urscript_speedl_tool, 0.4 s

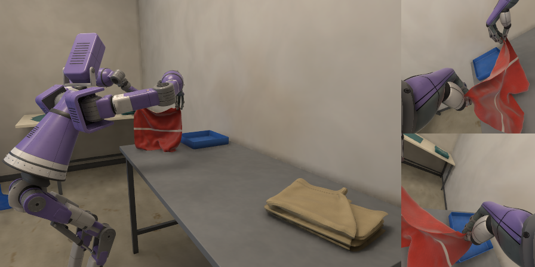R -145 208 1633, 2 100 6, 18 -6 98, 0, tips 10 42 124, 21 48 125, 10 55 127, -12 47 122. L -395 207 1700, 5 100 4, -77 7 -64, 0, tips 12 -45 123, 22 -50 126, 3 -48 126, -12 -47 121. Base. Camera 1273, 0 22 98, 100 1 0

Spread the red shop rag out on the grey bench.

speedl(in_tool([-0.019, -0.054, -0.091, -0.08, -0.01, 0.27]), a=5) # right
rq_move(254) # right
set_thumb([0.000, 0.000, 0.000]) # right
set_index([0.000, 0.000, 0.000]) # right
set_middle([0.000, 0.000, 0.000]) # right
set_ring([0.000, 0.000, 0.000]) # right
speedl(in_tool([-0.012, -0.039, -0.084, 0.07, 0.02, 0.23]), a=5) # left
rq_move(255) # left
set_thumb([0.000, 0.000, 0.000]) # left
set_index([0.000, 0.000, 0.000]) # left
set_middle([0.000, 0.000, 0.000]) # left
set_ring([0.000, 0.000, 0.000]) # left
set_base([0.000, 0.000, 0.000])
